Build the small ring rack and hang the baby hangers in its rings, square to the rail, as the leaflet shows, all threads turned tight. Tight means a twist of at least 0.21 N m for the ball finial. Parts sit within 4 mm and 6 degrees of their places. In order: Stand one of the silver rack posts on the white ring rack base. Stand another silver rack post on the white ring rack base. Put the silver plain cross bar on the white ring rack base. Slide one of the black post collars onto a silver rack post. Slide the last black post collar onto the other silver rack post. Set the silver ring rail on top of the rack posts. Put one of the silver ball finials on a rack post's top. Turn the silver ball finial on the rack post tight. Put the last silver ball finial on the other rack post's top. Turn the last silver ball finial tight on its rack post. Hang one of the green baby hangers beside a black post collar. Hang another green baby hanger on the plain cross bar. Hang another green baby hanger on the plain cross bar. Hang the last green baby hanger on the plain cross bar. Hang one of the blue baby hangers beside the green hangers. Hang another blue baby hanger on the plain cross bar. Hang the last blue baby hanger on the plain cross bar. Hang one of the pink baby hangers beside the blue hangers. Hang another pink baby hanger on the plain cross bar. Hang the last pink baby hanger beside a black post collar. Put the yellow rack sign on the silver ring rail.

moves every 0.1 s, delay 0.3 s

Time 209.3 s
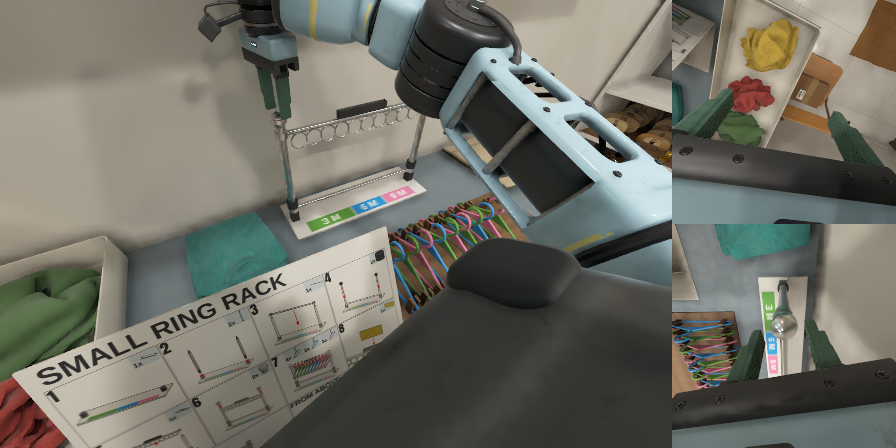C547 R472552376498600499435500576040e532519331 L384522200499600501420500440110e410495133 E463547

R504511468507479495500
R504528468507478495500
R503539470507477495500
R502549471508476496500e521516508
R502554472509476497500
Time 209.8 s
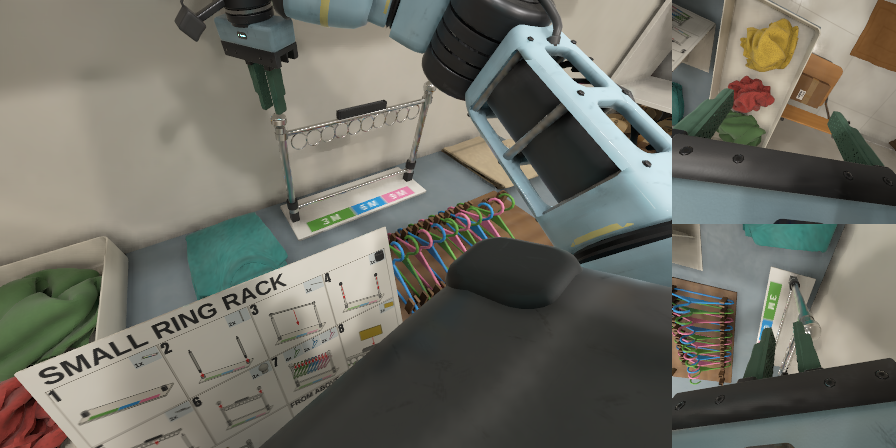C547 R474552361505599512413498550022e543518334 L384522200499600501420500440110e410495133 E463547

R502552475508478498500
R500545480507480499500
R500533485505485499500
R500522490503491500500
R500511495501496500500
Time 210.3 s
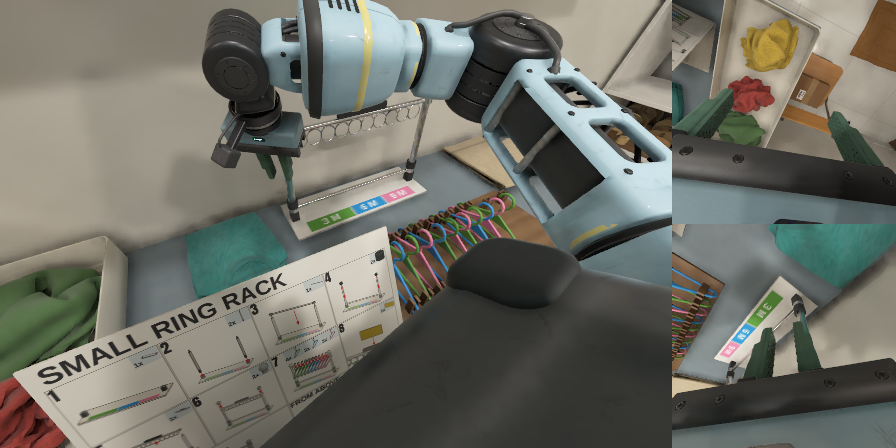C547 R475578347501595530400498510022e551528338 L384522200499600501420500440110e410495133 E463547

hold
hold
R499500500500500500500
hold
R500500500 B500499498
B497495489
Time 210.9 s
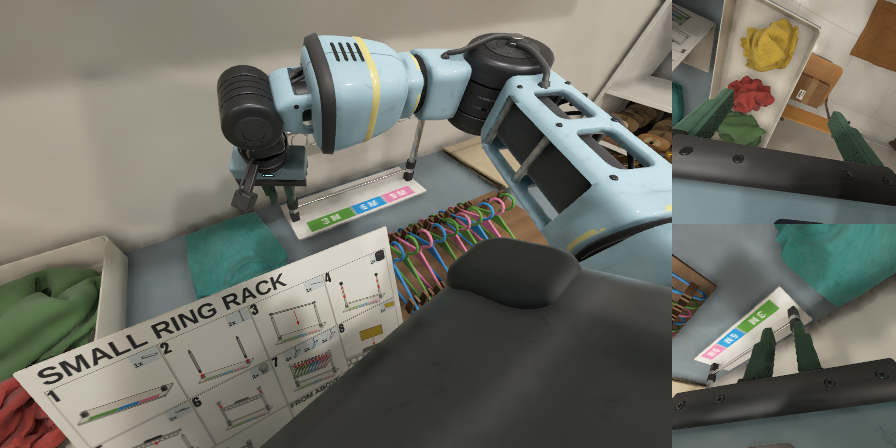C547 R475584344499594533400499501022e552530338 L384522200499600501420500440110e410495133 E463547

B494489473
B490482457
B486476444
B484472436
B483471431
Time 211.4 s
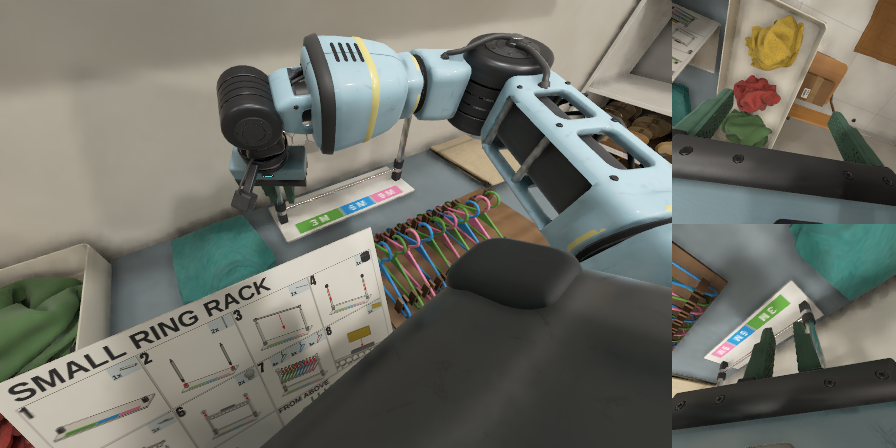C547 R475584345499594533400499501022e553530339 L384522200500600501420500440110e411495133 E463547

B483472432
B485474437
B487478447
B491483460
B495490477
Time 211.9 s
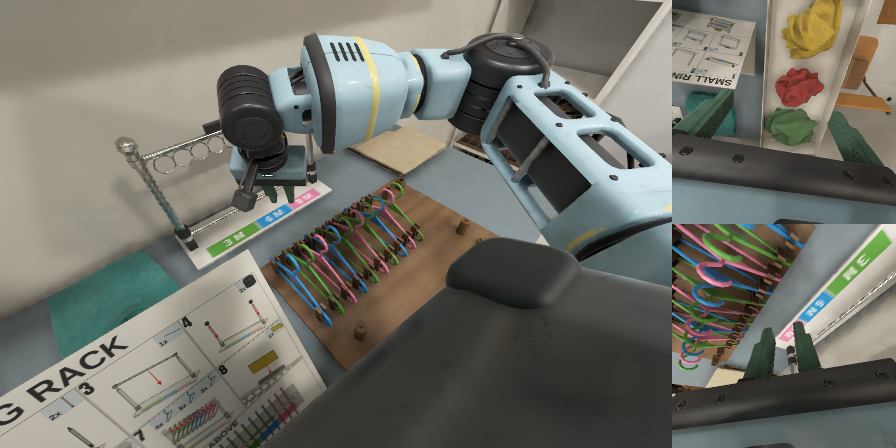C547 R475584344499594533400498501022e552530338 L384521200499600500420500440110e410495132 E463547

hold
hold
hold
hold
hold
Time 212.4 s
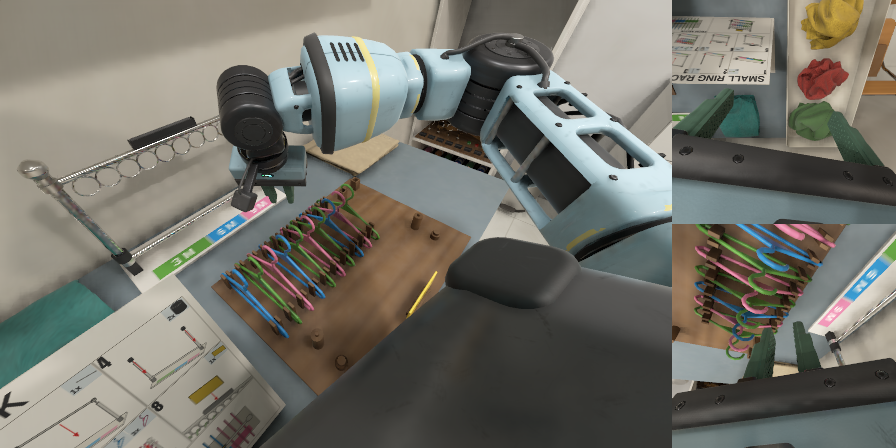C547 R475584344499594533400498501022e552530338 L384522200499600501420500440110e410495133 E463547

hold
hold
R501501494501497500500
R503503487502494500500
R505507477505489500500
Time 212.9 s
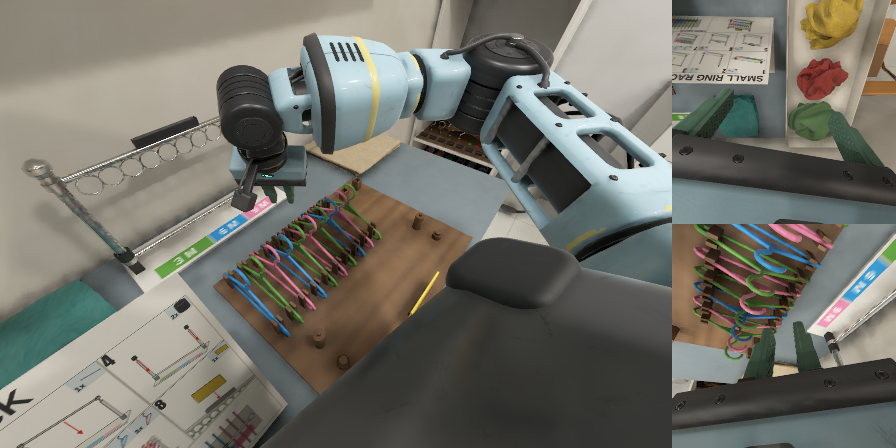C547 R475584344499594533400499501022e552530338 L384522200499600501420500440110e410495133 E463547

R507512466507483501500
R508519455509476502500
R507525450511472503500e503509502
R501535456511470505500e499515502
R495542464510469506500e496523501
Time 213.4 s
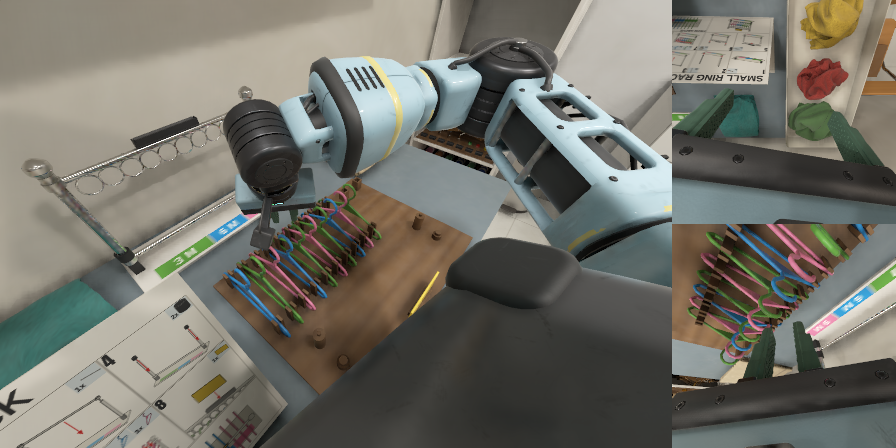C547 R478590330488590541403498475022e555533339 L384522200499600501420500440110e410495133 E463547

R491543474509472506500
R489537482507477506500
R491526489504484505500
R495516494502491503500
R498507498501496501500
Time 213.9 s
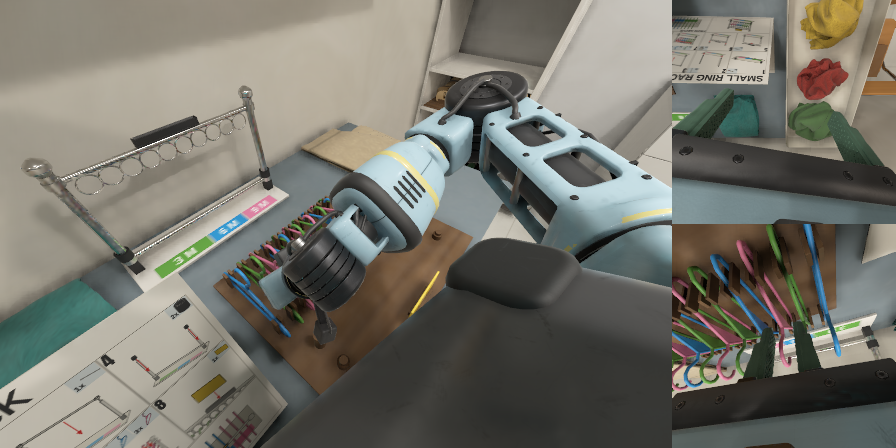C547 R475610312456579543429499430022e553544339 L384521200499600501420500440110e410495132 E463547

R499502500
hold
hold
hold
hold
R499500500
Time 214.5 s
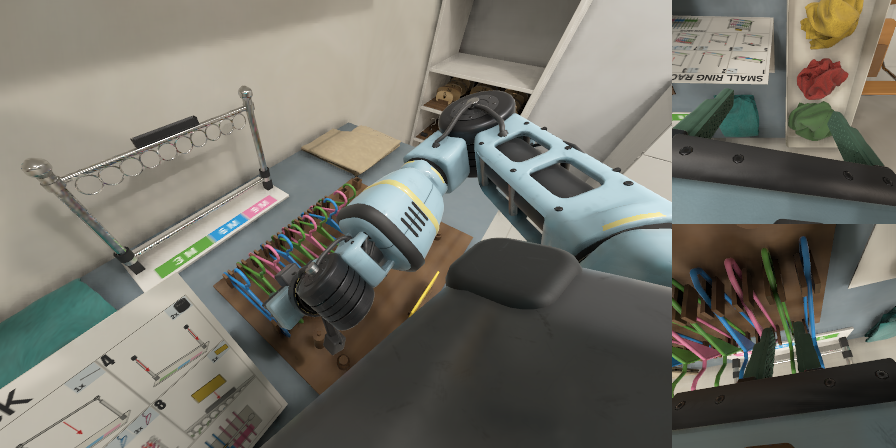C547 R474614311451577540435498424022e554548339 L384521200499600501420500440110e410495133 E463547

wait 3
R496505503
R492512506e496503500
R488519510e493507499
R485523512e491510498
R487521511
R490514508
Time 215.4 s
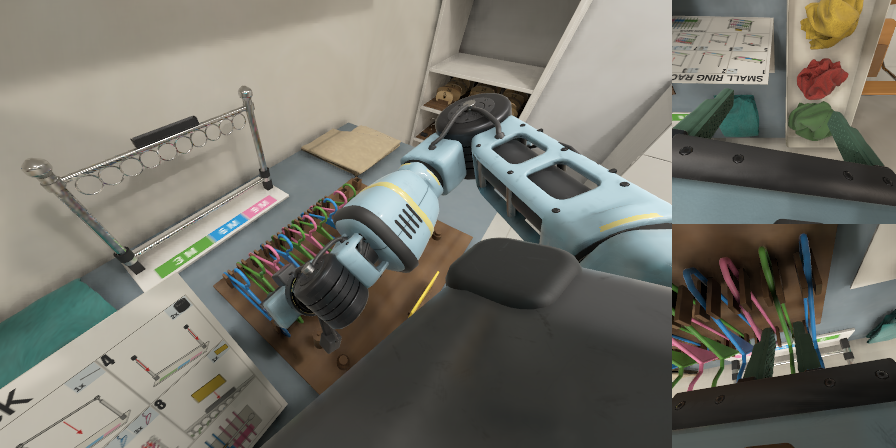C547 R471617312451577540435498424022e552550339 L384522200499600501420500440110e410495133 E463547

R495508504
hold
hold
hold
R500499500500500500478
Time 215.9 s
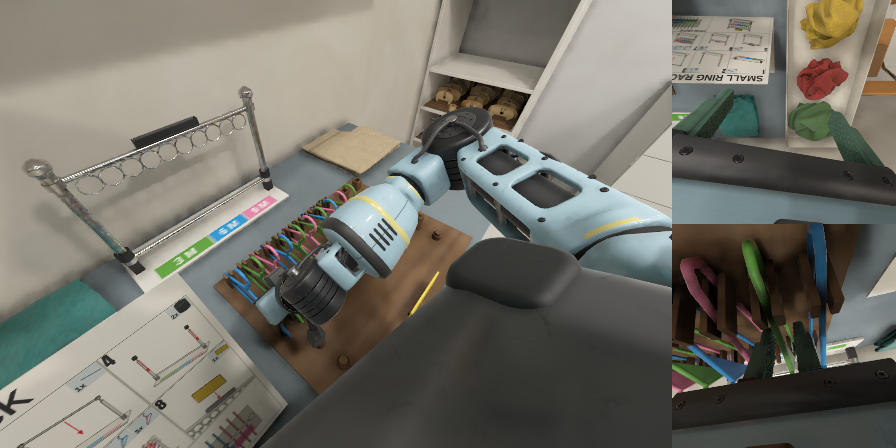C547 R466626317451577540435498424022e549554338 L384522200499600501420500440110e410495133 E463547

hold
R500500500
hold
hold
hold
R500496500
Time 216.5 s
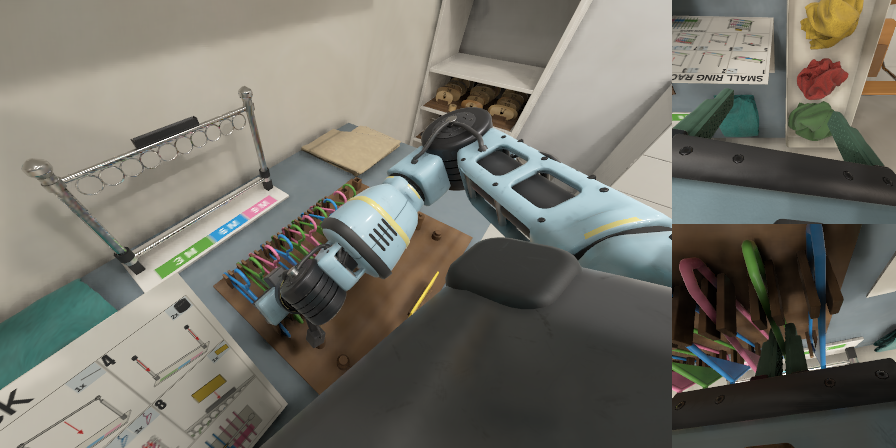C547 R466626317451577540435498424005e549554338 L384522200499600501420500440110e410495133 E463547

R500488500
R500476500
R500465500e502476502
R499454501e503466502
R498446503e507463501
R494444507500500499500e505464498
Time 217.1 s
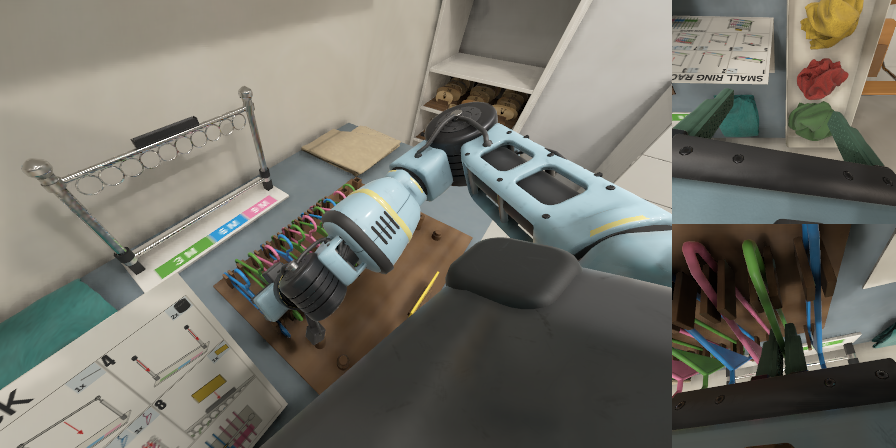C547 R466618317451577540435498424005e551548339 L384522200499600501420500440110e410495133 E463547

R488447514e503466497
R475458520e495475496
R461473524e482486496
R449486525e466495494
R441499522501499500500e456502492
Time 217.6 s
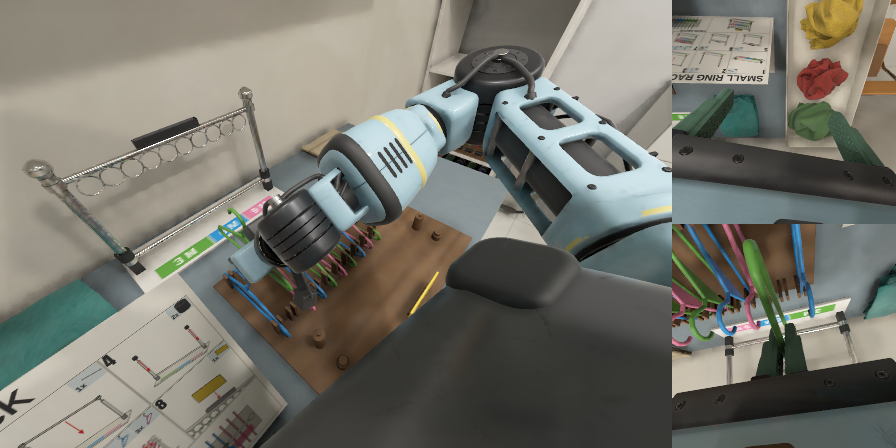C547 R462590321451578540435499424004e552530338 L384522200499600501420500440110e410495133 E463547

R438508516e450508488
R438515508e447513484
R441517498e447515480
R446518486e449515476
R457514482
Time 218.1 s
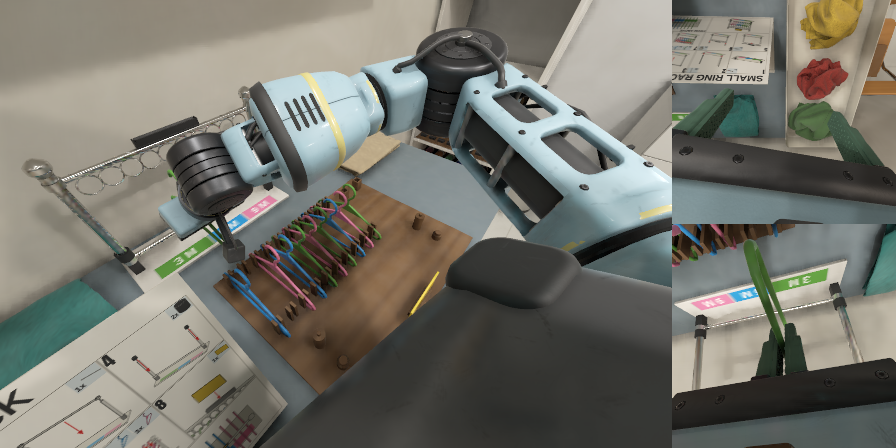C547 R433587332452578540436499423004e529531333 L384522200499600501420500440110e410495133 E463547

R472509485
R486506491
R495502496
R499501499
hold
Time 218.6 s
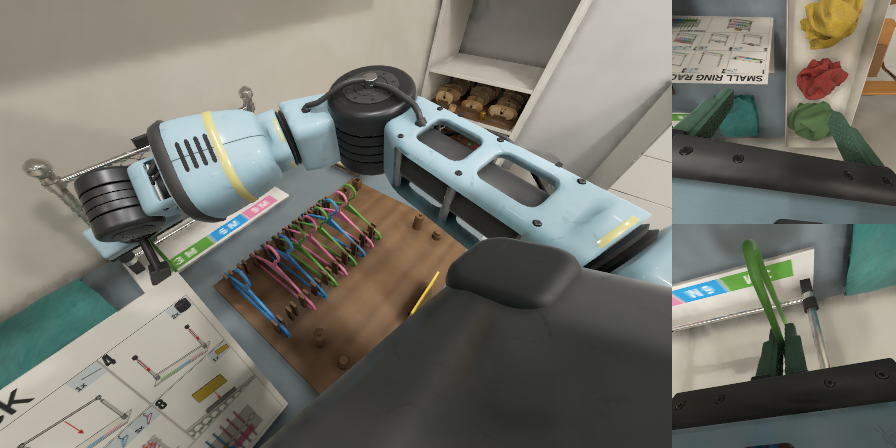C547 R411594326451578540436499423004e510537323 L384522200499600501420500440110e410495133 E463547

hold
hold
R495505504
R489509509
R481507516
R474502522
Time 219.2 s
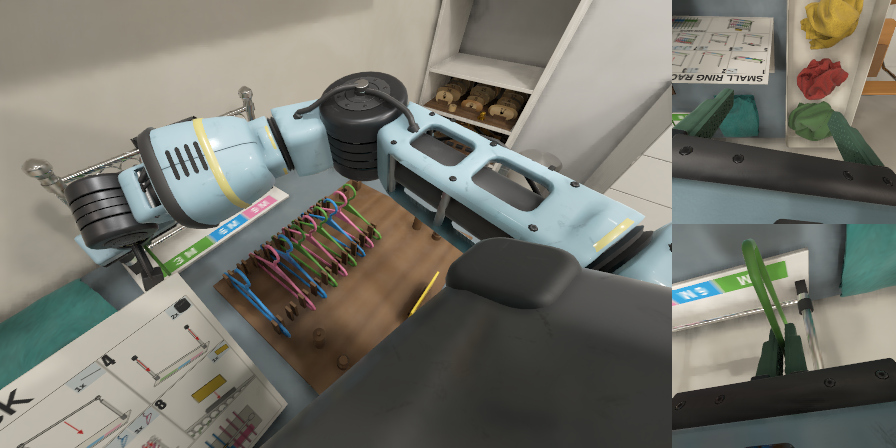C547 R410595325451577540436499423004e509538323 L384522200499600501420500440110e410495133 E463547

R474502521
R477503518
R482505514
R486508512
R491512508
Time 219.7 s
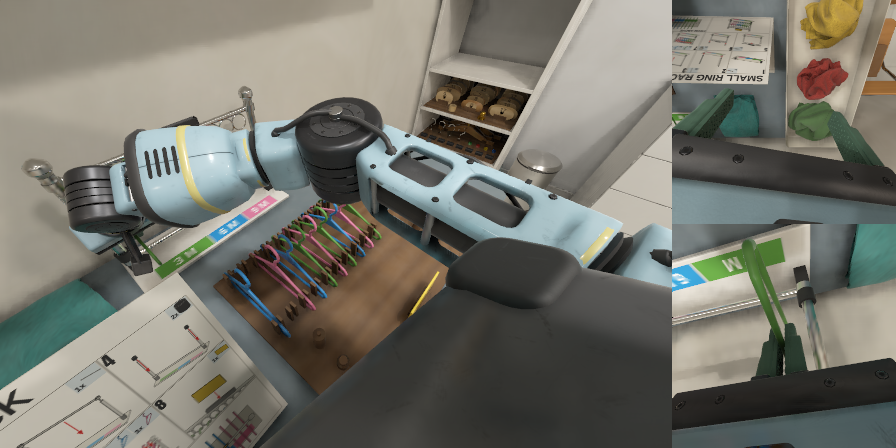C547 R398598335451578539436498423004e500544315 L384522200499600501420500440110e410495133 E463547

R495511503e493504492
R499507500e497501497
hold
hold
hold
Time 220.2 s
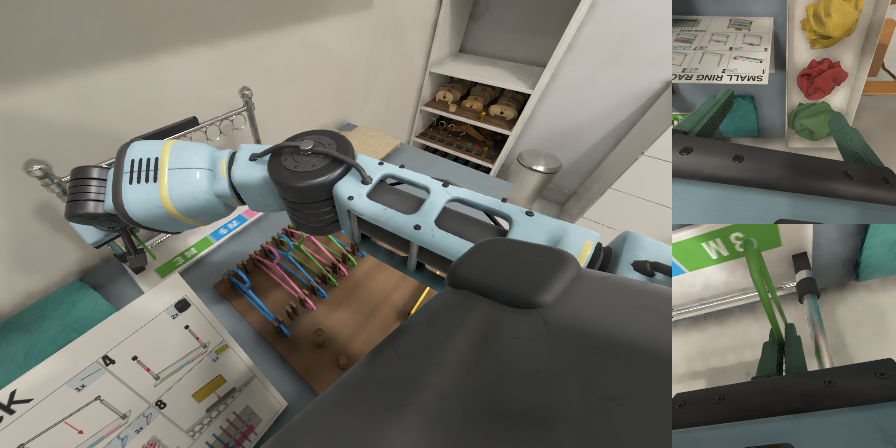C547 R392602339450577540436498423004e495547310 L384522200499600501420500440110e410495133 E463547

R500501500500500500500
hold
hold
hold
R500500500500500500500
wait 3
R500500500500500500517
hold
hold
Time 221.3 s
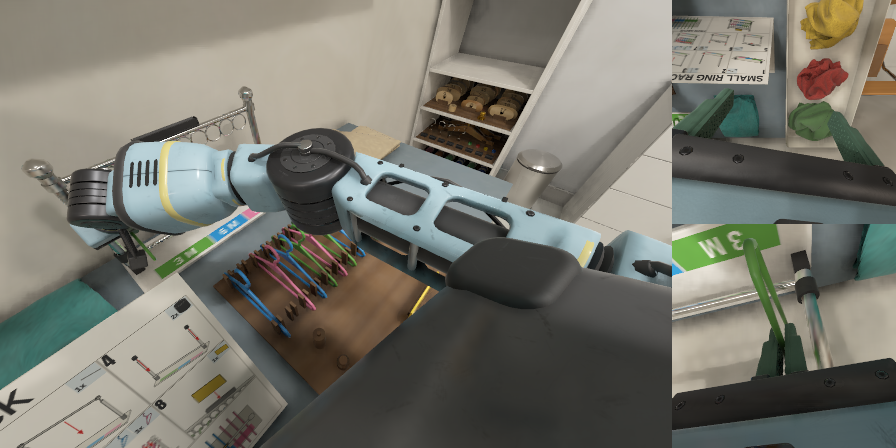C547 R393602339450577540436498423004e496547310 L384522200499600501420500440110e410495133 E463547

hold
R501499499
R504495497500500499500
R509488493
R515478487
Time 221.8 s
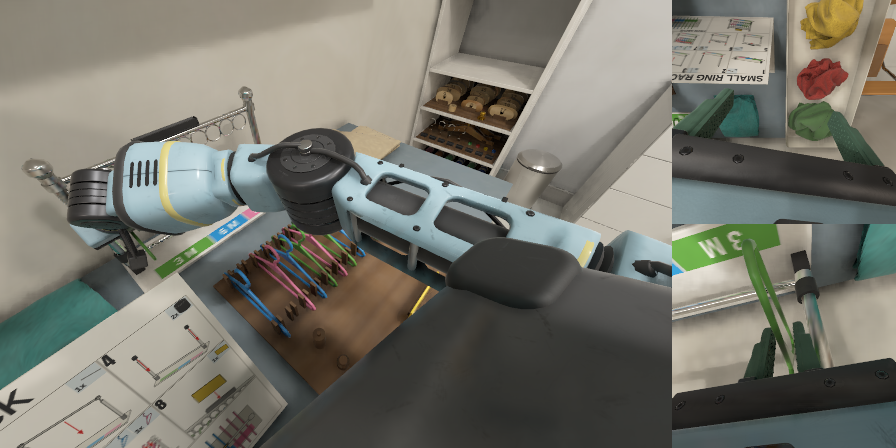C547 R393602339450577540436498423021e496547310 L384522200499600501420500440110e410495133 E463547

R521469485
R528465484
R536465486e531468523
R547471494
R557478502
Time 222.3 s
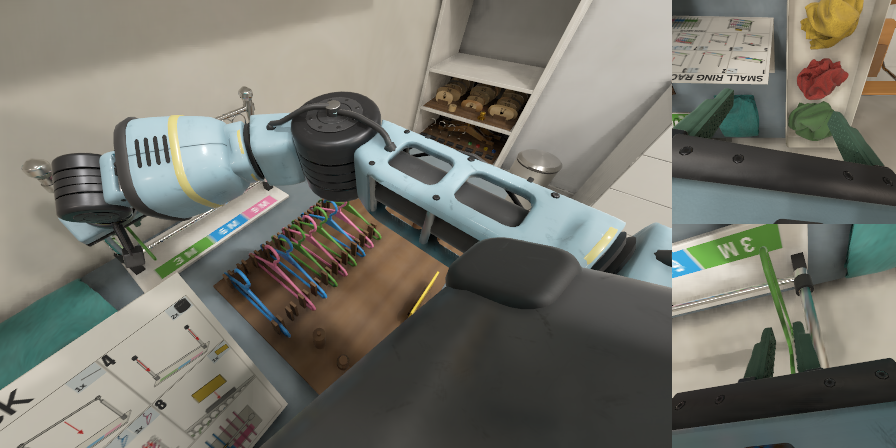C547 R402589332450577540436499423021e505537319 L384522200499600501420500440110e410495133 E463547

R561483508
R562485511e559487523
R562487511e560487518
R562488511e562492514
R563489511e563494509
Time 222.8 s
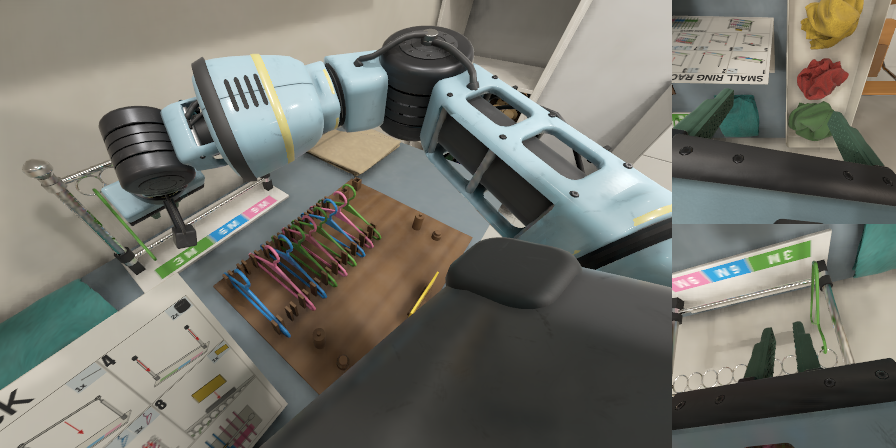C547 R431577333450576541436499423021e532526333 L384522200500600501420500440110e410495132 E463547

R564496509
R563504506499500500500
R560516502
R553531497e551520495
R544543492e539521494
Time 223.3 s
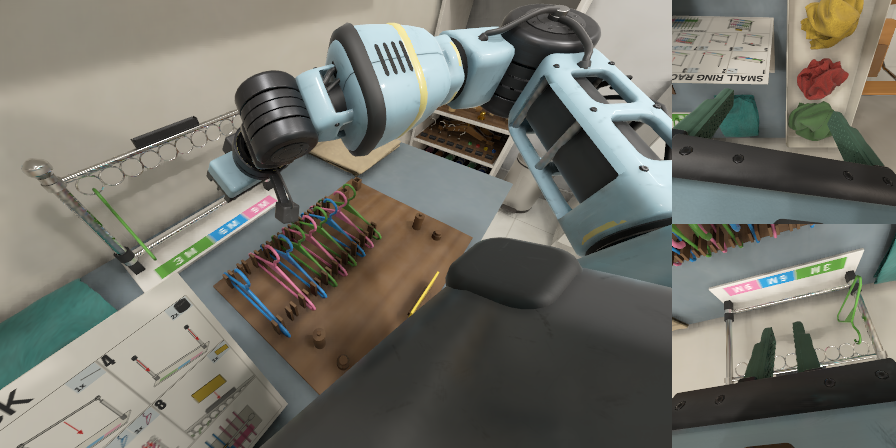C547 R465573338450576540436499423021e567525338 L384522200499600501420500440110e410495133 E463547

R535552488
R528555487
R521556488
R513554492e501526499
R502544498e493518502
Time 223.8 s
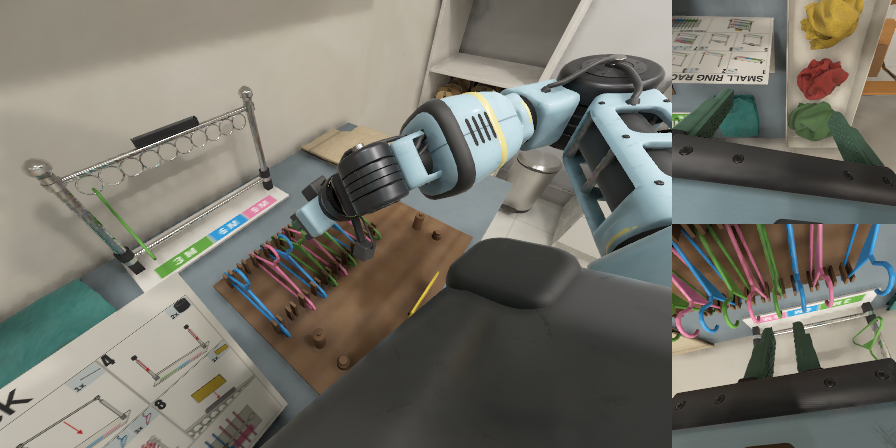C547 R488596334450577540436499423021e587539335 L384521200499600501420500440110e410495133 E463547

R493534505
R487529510
R484526513
R486521511
R491515508
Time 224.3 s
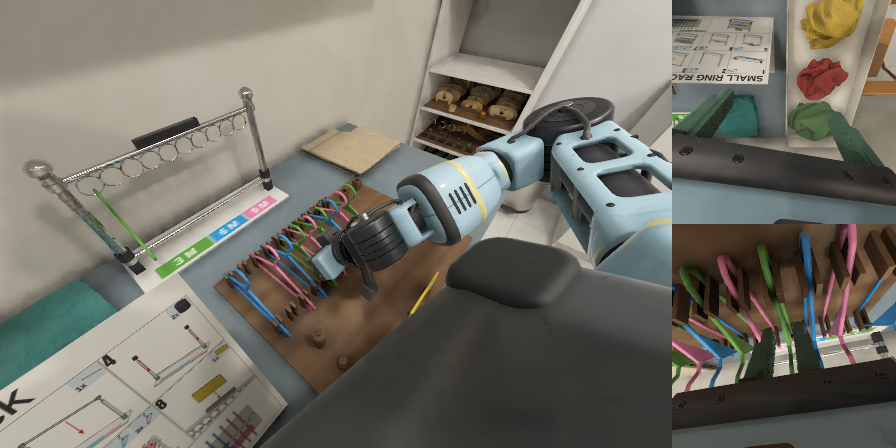C547 R488619334450577541436499423021e583550336 L384522200499600501420500440110e410495133 E463547

R495507504
hold
hold
R501499500499500500478
hold
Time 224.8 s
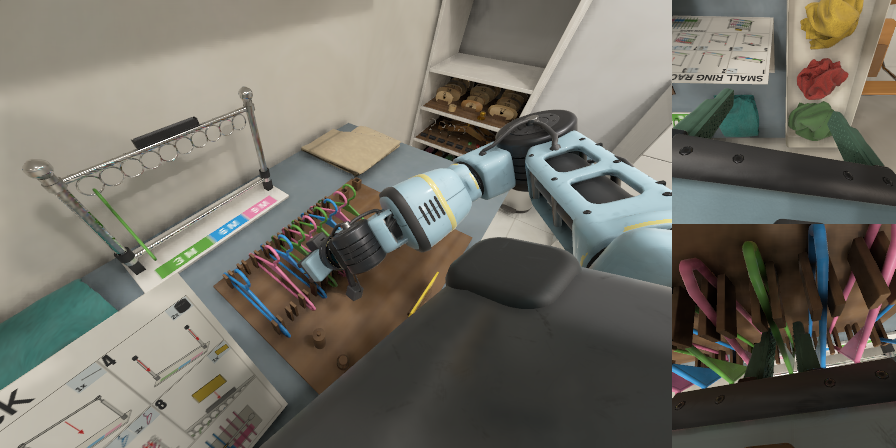C547 R483626338450577541436499424021e578553337 L384522200499600501420500440110e410495133 E463547

R500500500500500500500
hold
hold
R500496500
R500488500e500491501
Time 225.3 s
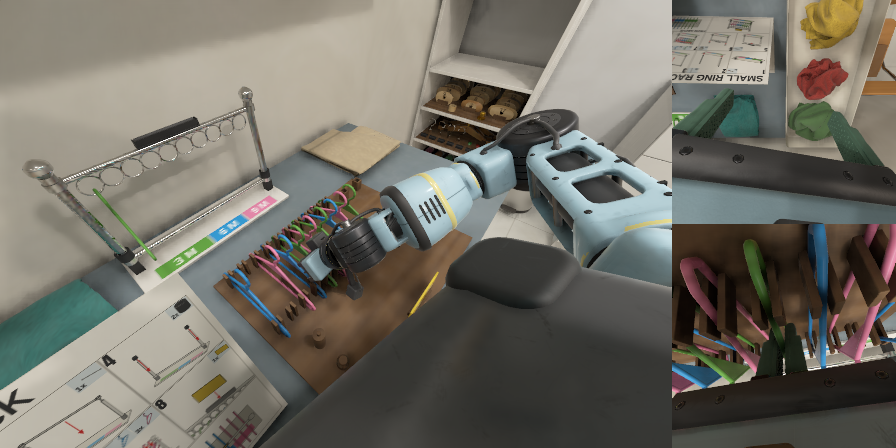C547 R483626338450577540436498424005e578553337 L384522200499600501420500440110e410495133 E463547

R499475500e502484501
R500464500e505479500
R499453501
R498447503
R493445509
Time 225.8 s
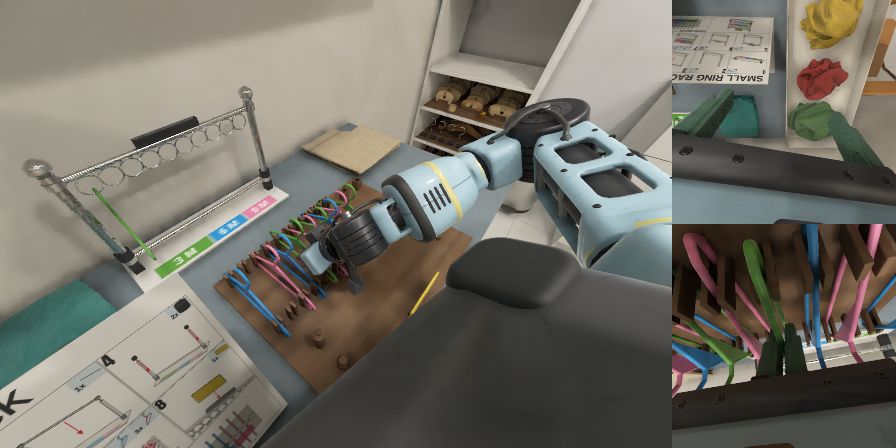C547 R483616338450577540436498423004e580547337 L384522200499600501420500440110e410495132 E463547

R487447517e496472499
R477458521501500499500
R466473522
R454487515
R442494503e443493505
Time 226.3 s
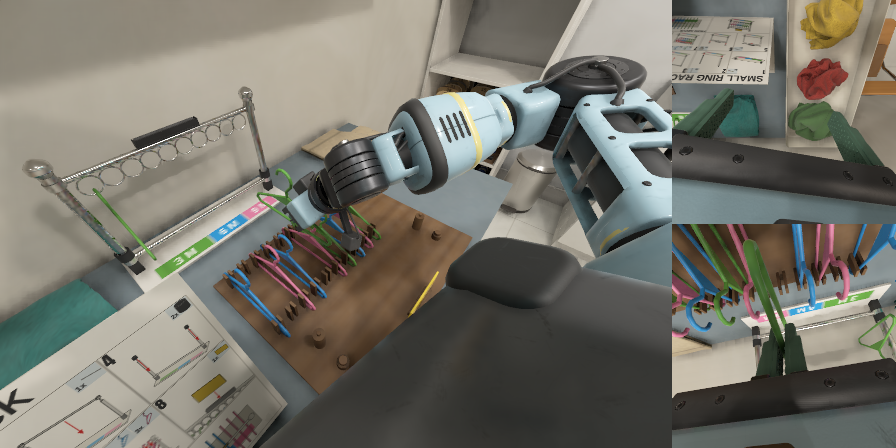C547 R477589344450577540436499423004e579533337 L384522200499600501420500440110e410495133 E463547

R437501491e434494501
R437506484e434499497
R439511481e436506492 Le499501500
R440515479e438510487
R442516479e442512483
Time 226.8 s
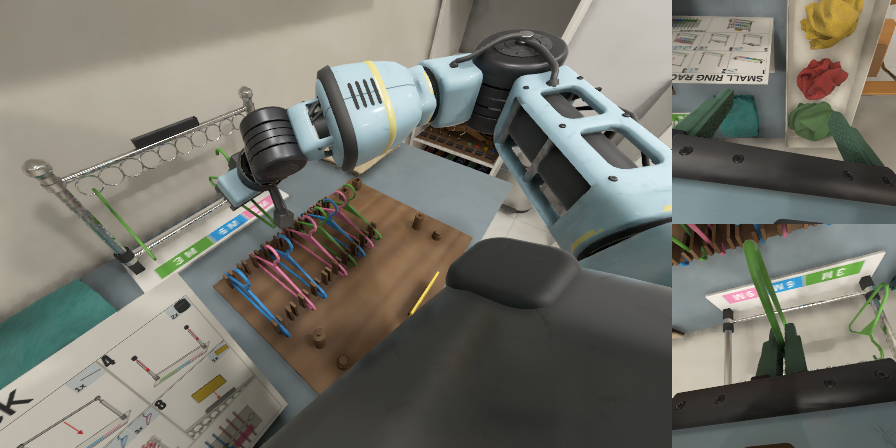C547 R448586344451577540436499423004e549530338 L384522200499600501420500440110e410495133 E463547

R447517480e447514480
R458512483e460512482
R473509489e475508487
R486505495
hold
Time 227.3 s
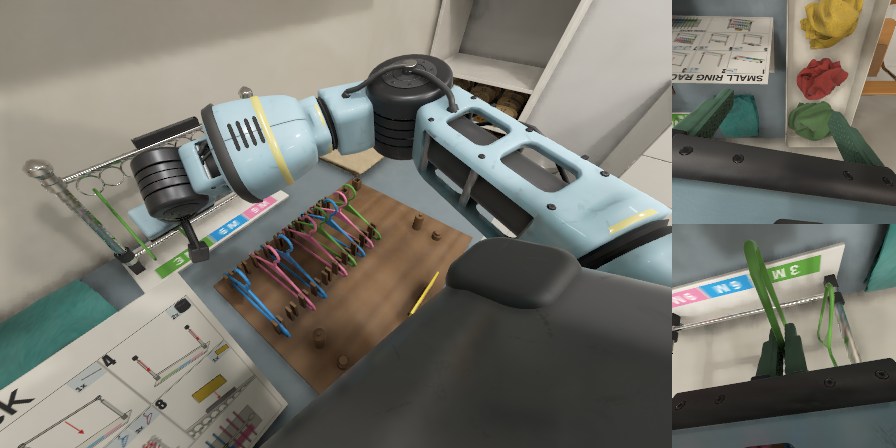C547 R419594334451578540436499423004e520536329 L384522200499600501420500440110e410495133 E463547

R499501499
hold
hold
R497503503
R493507507
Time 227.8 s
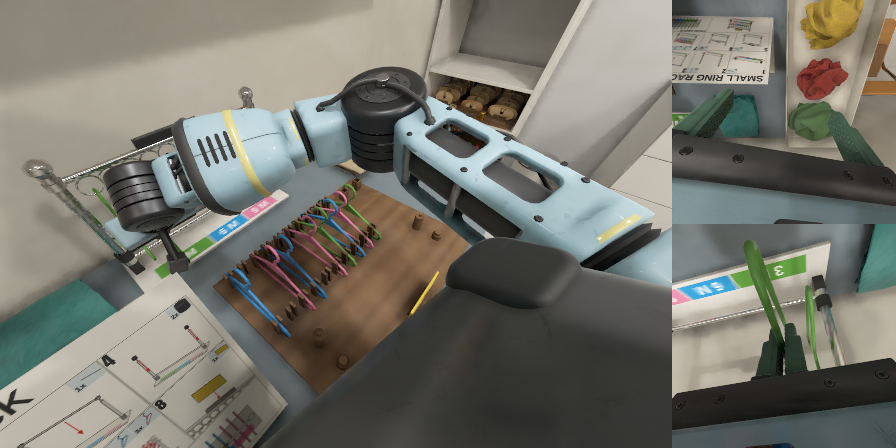C547 R415595332451577540436499423004e516537327 L384522200499600501420500440110e410495133 E463547

R484507513
R475503520
R473501521
R476502519
R481504516
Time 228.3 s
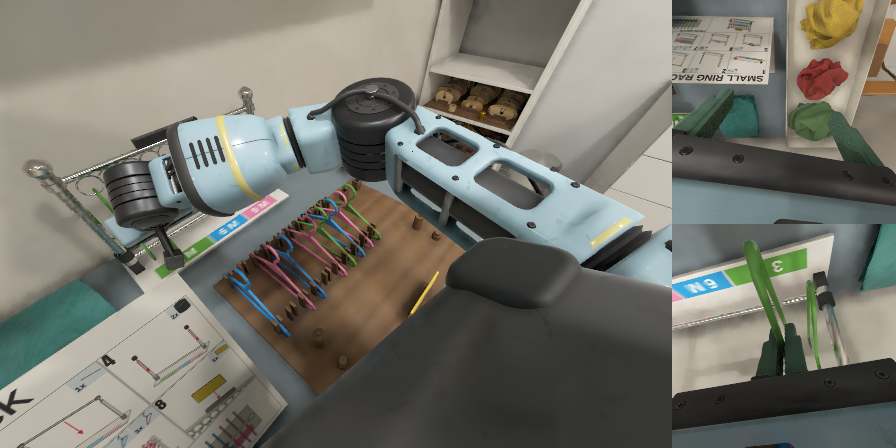C547 R409597338451578540436499423004e511540324 L384522200499600501420500440110e410495133 E463547

R485506513
R489509509
R494512505
R498509502
hold
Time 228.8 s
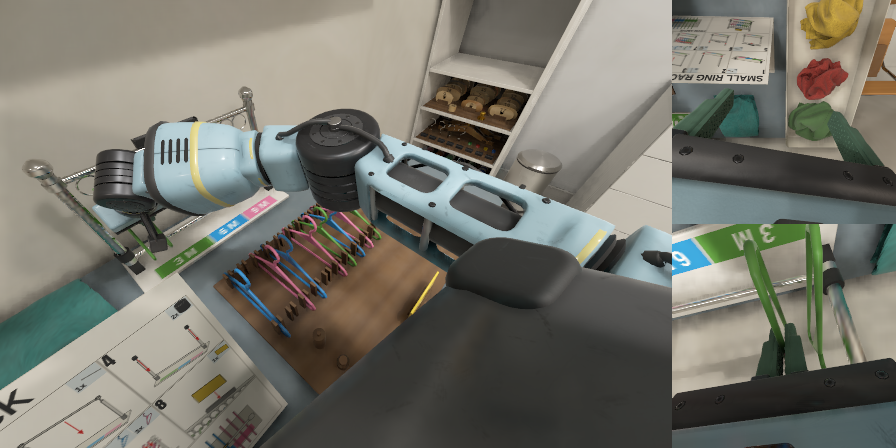C547 R399600346451578540436498423004e502546316 L384522200499600501420500440110e410495133 E463547

hold
R500499500500500500517
hold
R500500500
Re500496500
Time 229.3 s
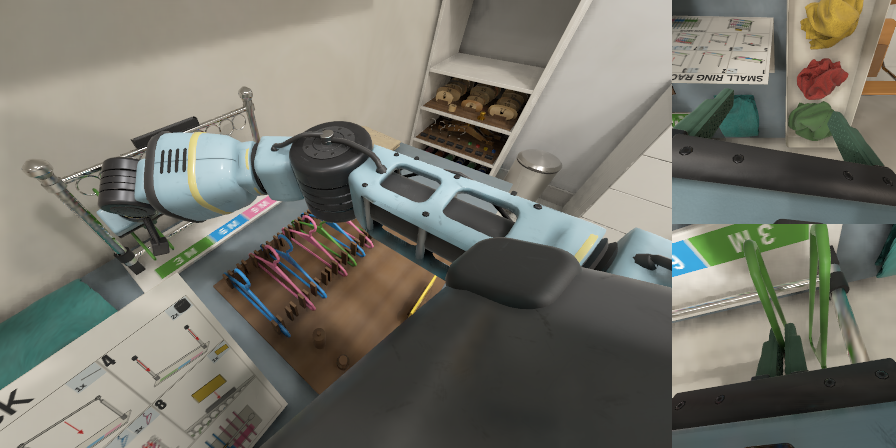C547 R398603346451577540436498423005e501548316 L384522200499600501420500440110e410495133 E463547

hold
R502496498
R505491495
R511482491
R517474486
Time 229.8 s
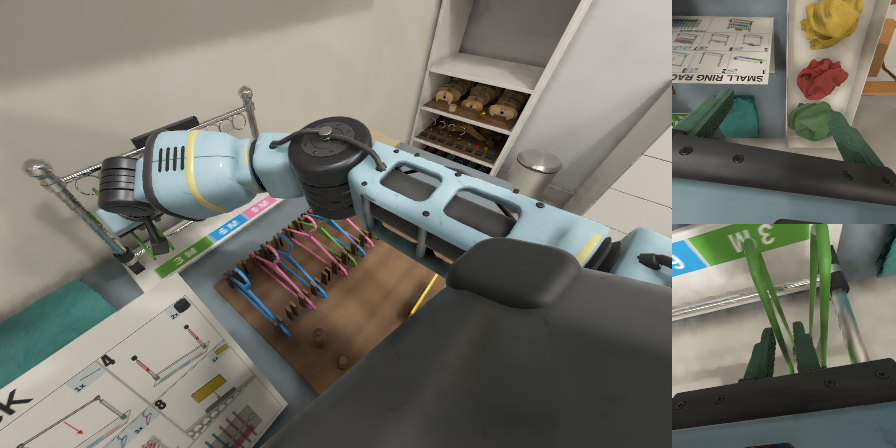C547 R399602346451577540436498423021e502546316 L384522200499600501420500440110e410495133 E463547

R524469484
R530469484e528473519
R541473489e535473521
R552478494
R560484500
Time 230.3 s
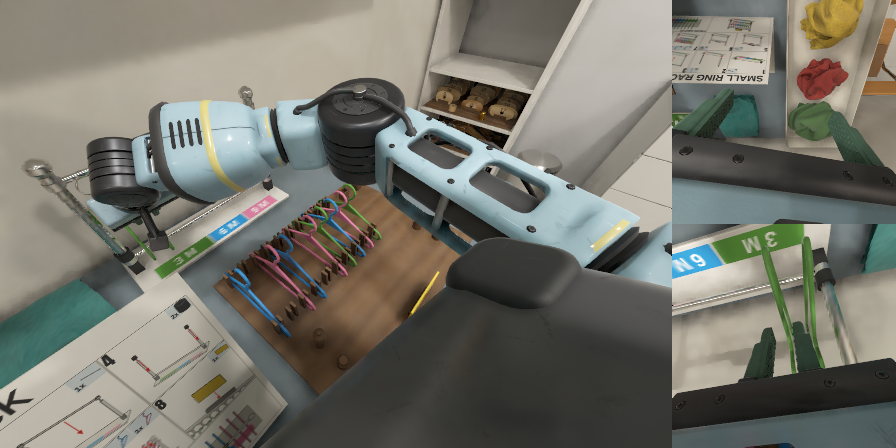C547 R409588339450577540436499423021e513535325 L384522200499600501420500440110e410495133 E463547

R562489504
R562490506e559490516
R562491506499501500500e561492512
R563494506e563497508
R563499507e565502504
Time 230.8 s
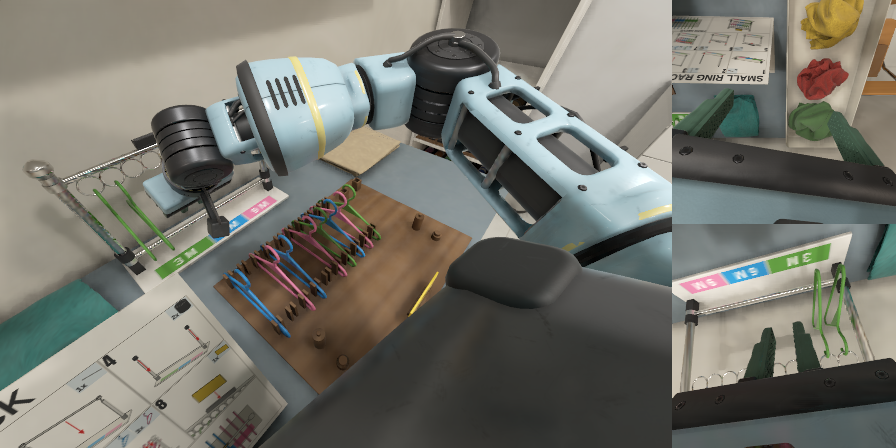C547 R440580339450577540436499423021e541527336 L384522200499600501420500440110e410495132 E463547

R562509506499500499500e562507499
R560516504
R558525502
R555530501499500500500
R551538500
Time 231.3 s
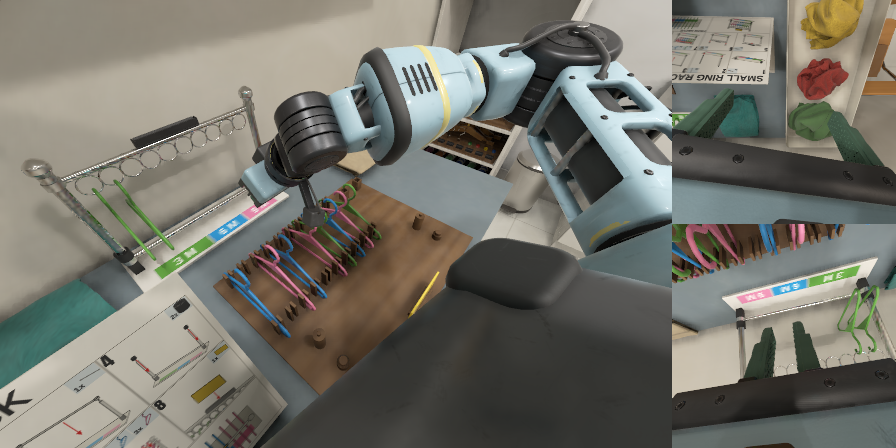C547 R473580341450577540435498424021e575529337 L384521200500600501420500440110e410495133 E463547

R547542501e547521481
R538545503500500500500e536517483
R528547506e524517487
R513544509e507516496
R498535512e489508506
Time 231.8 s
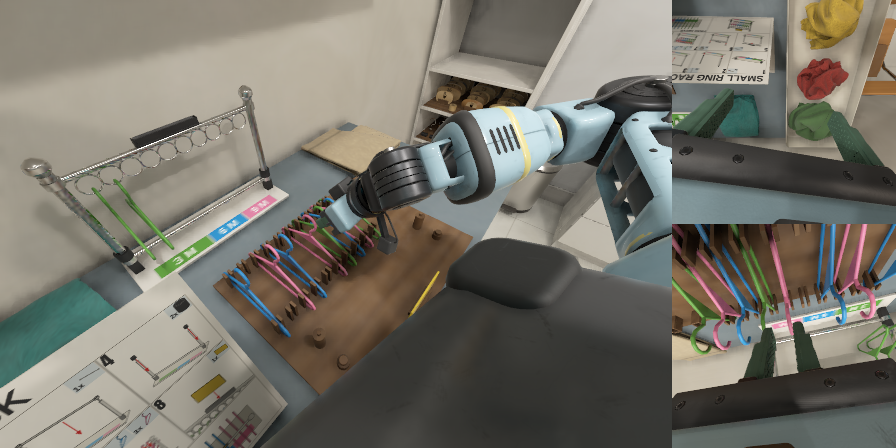C547 R499601343450577540435498424021e601541329 L384521200499600501420500440110e410495133 E463547

R488531513e479509511
R483527514e477509512
R485522512
R489517509
R493510505
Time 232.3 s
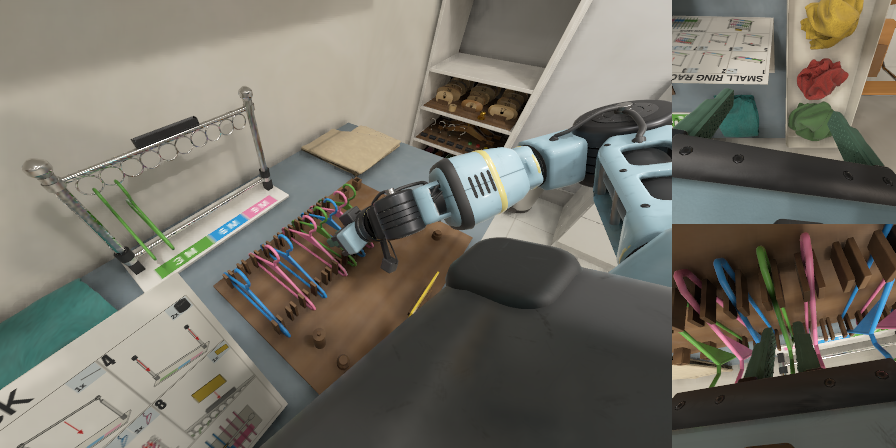C547 R498621349450577540435498424021e596548331 L384522200499600501420500440110e410495133 E463547

R497504502
hold
hold
hold
R500500500500500500478
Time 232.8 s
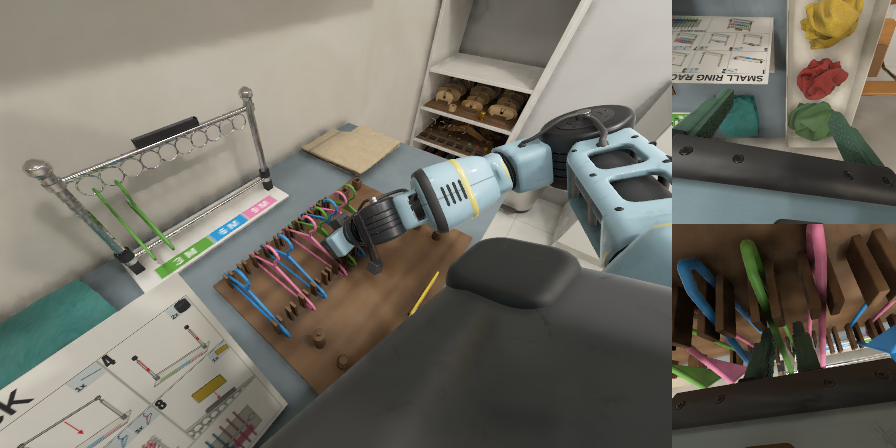C547 R495626352450577540435498424021e592550333 L384522200499600501420500440110e410495133 E463547

hold
hold
hold
hold
R500495500
R500487500
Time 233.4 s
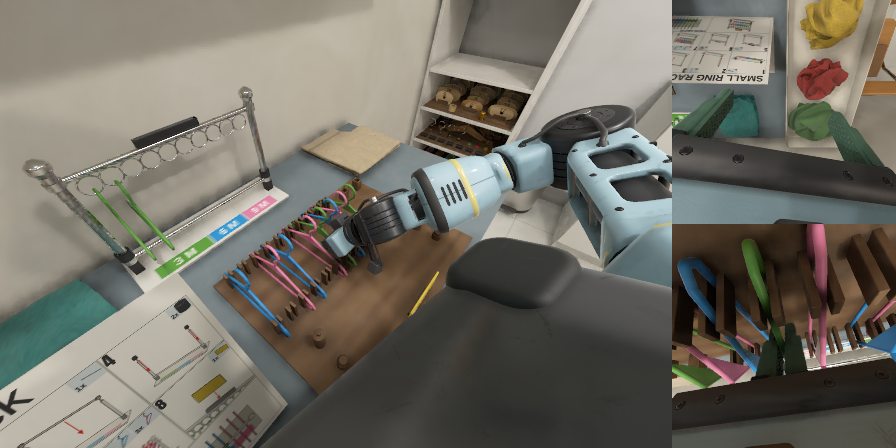C547 R495626352450577540435498424005e592550333 L384522200499600501420500440110e410495133 E463547

R500475500
R500464500
R498453501e508480497
R496445503e505477497
R491443509e498475500
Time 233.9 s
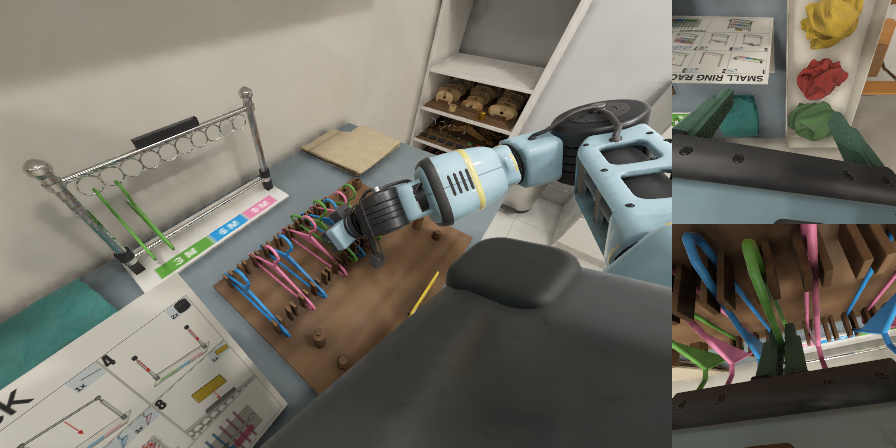C547 R495616352450577540435498424004e595546332 L384522200499600501420500440110e410495132 E463547

R483447516500500499500
R471460518
R457472515
R447487505
R441496493501500500500e440489512
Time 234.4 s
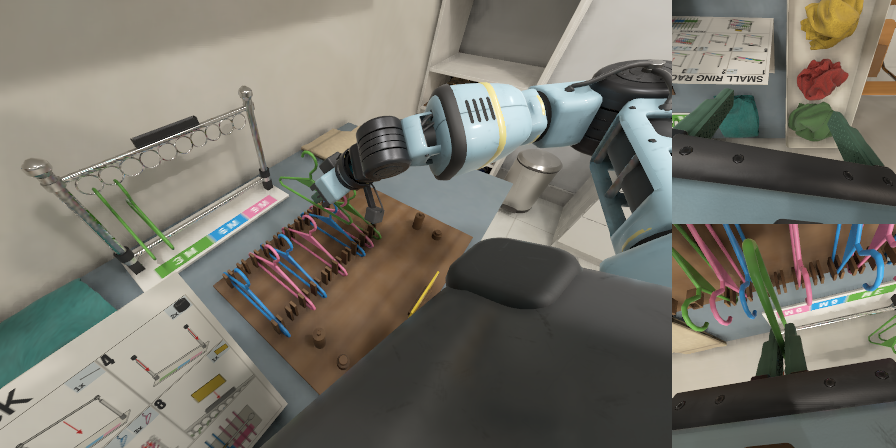C547 R487588357450577540435498424004e591534333 L384521200499600501420500440110e410495133 E463547

R439501483
R439504476
R441508472e437502499
R443512470e438502494
R446514471e441506490 Le499501500
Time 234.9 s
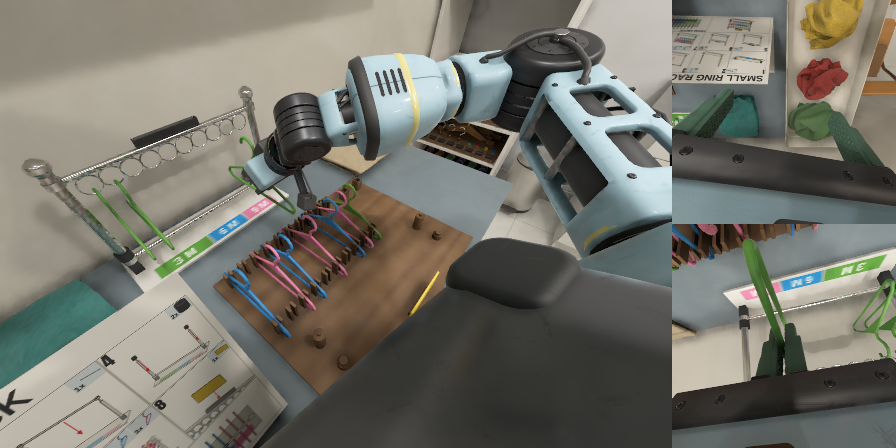C547 R456585352451577540435498424004e559530339 L384521200499600501420500440110e410495133 E463547

R450514472501499500500e447510487
R460510478e458509487
R475508485e472506490
R488504493
R496501498500500500500
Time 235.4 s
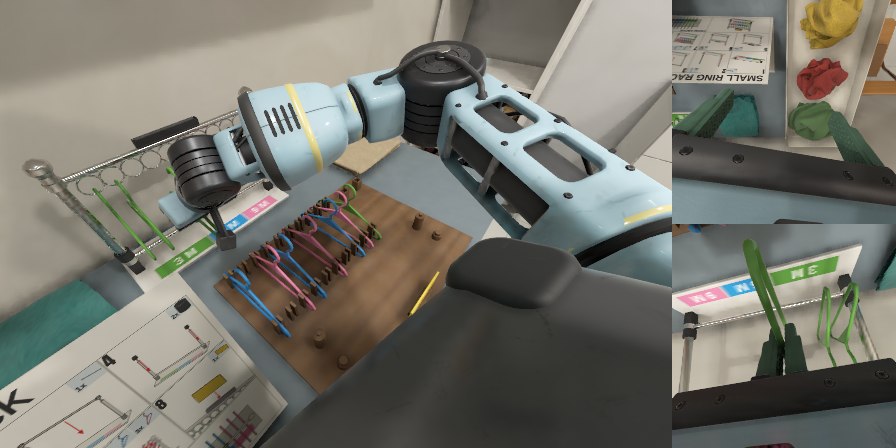C547 R427593337451577540436499423004e529533333 L384522200499600501420500440110e410495133 E463547

hold
hold
R499500500
R495503504
R490506509
R481508517
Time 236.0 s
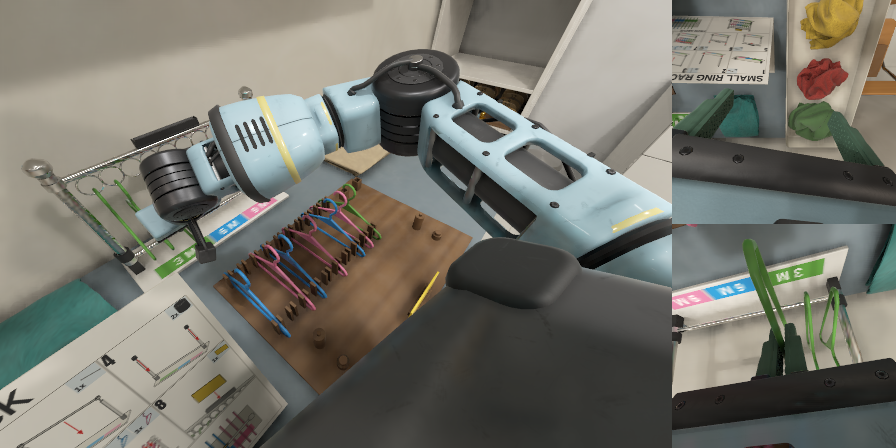C547 R425593336451577540436499423004e525534332 L384522200499600501420500440110e410495133 E463547

R473508522
R471506523e476508487
R474503521
R478501518
R482503515
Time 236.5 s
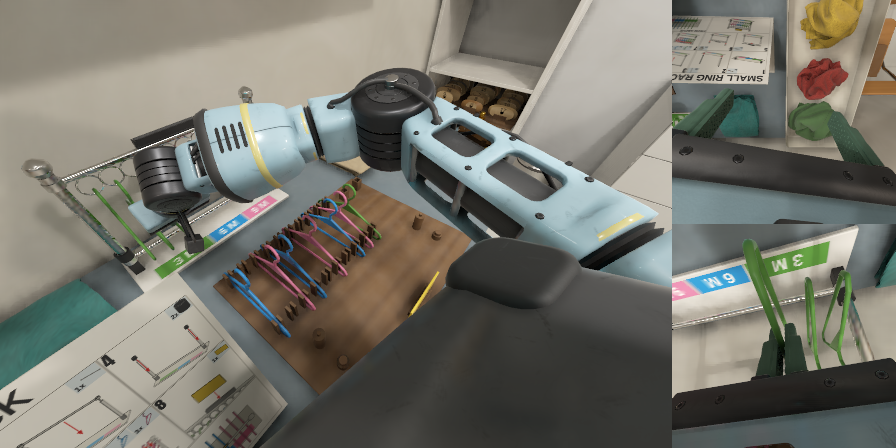C547 R414597345451578540436499423004e517538327 L384522200499600501420500440110e410495132 E463547

R486505513
R489507510
R493510505
R496510503
R499506501
